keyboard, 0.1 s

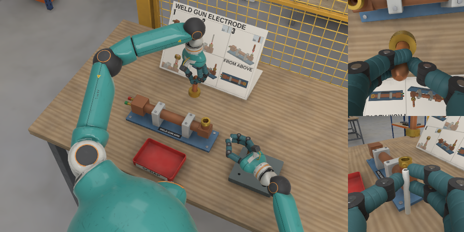R 164 1194 819, -55 11 83, 84 0 55, 3, tips 0 -10 145, 12 9 146, -12 10 146. L 40 1126 1049, 0 100 -1, -82 0 58, 2, tips 0 9 144, 12 -2 143, -12 -19 148. Base. Camera 1356, -2 79 62, 100 3 0

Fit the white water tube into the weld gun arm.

R> a10 r11 w16 x2 L> x2
